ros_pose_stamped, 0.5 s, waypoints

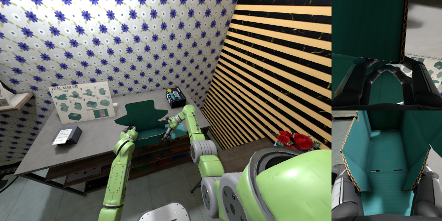R 580 -125 834, 2 76 -65, 100 -2 0, 126, tips 17 -72 147, 18 70 148, -18 62 150, -18 -64 150. L 605 85 894, 82 -3 -57, -4 99 -11, 5, tips 18 15 146, 18 -6 143, -18 -4 146, -18 6 146. Base. Camera 111 -23 1523, 69 -20 -70, -28 -96 0
right_pose: {position: {x: 0.5800, y: -0.1252, z: 0.8345}, orientation: {x: -0.649, y: -0.634, z: -0.301, w: 0.293}}
right_gripper: {position: 0.1261}
right_thumb: {thumb_x: 0.0170, thumb_y: -0.0721, thumb_z: 0.1472}
right_index: {index_x: 0.0184, index_y: 0.0702, index_z: 0.1477}
right_middle: {middle_x: -0.0184, middle_y: 0.0624, middle_z: 0.1501}
right_ring: {ring_x: -0.0184, ring_y: -0.0637, ring_z: 0.1499}
left_pose: {position: {x: 0.6055, y: 0.0854, z: 0.8938}, orientation: {x: -0.042, y: 0.884, z: -0.040, w: 0.464}}
left_gripper: {position: 0.0047}
left_thumb: {thumb_x: 0.0180, thumb_y: 0.0150, thumb_z: 0.1458}
left_index: {index_x: 0.0184, index_y: -0.0057, index_z: 0.1433}
left_middle: {middle_x: -0.0184, middle_y: -0.0040, middle_z: 0.1459}
left_ring: {ring_x: -0.0184, ring_y: 0.0062, ring_z: 0.1462}
base: {forward: 0.0000, left: 0.0000, turn_left: 0.000}

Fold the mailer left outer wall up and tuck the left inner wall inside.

right_pose: {position: {x: 0.5733, y: -0.1250, z: 0.8339}, orientation: {x: -0.644, y: -0.639, z: -0.299, w: 0.296}}
right_gripper: {position: 0.1111}
right_thumb: {thumb_x: 0.0170, thumb_y: -0.0617, thumb_z: 0.1502}
right_index: {index_x: 0.0214, index_y: 0.0559, index_z: 0.1516}
right_middle: {middle_x: -0.0184, middle_y: 0.0545, middle_z: 0.1521}
right_ring: {ring_x: -0.0184, ring_y: -0.0556, ring_z: 0.1522}
left_pose: {position: {x: 0.5938, y: 0.0856, z: 0.8910}, orientation: {x: -0.052, y: 0.886, z: -0.036, w: 0.459}}
left_gripper: {position: 0.0000}
left_thumb: {thumb_x: 0.0179, thumb_y: 0.0011, thumb_z: 0.1398}
left_index: {index_x: 0.0184, index_y: 0.0074, index_z: 0.1362}
left_middle: {middle_x: -0.0184, middle_y: 0.0198, middle_z: 0.1328}
left_ring: {ring_x: -0.0184, ring_y: -0.0167, ring_z: 0.1340}
